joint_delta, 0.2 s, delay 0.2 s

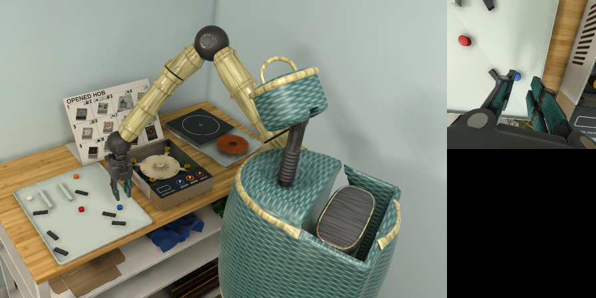R joints 131 10 27 108 -48 -38 82, 695 -69 83, 0 -1 -100, -49 -87 1, 31. Torso joints 683. Base. Camera -215 926 1233, 37 -74 -57, -86 -50 10

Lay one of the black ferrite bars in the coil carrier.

R432517591461408441178500 B500500500
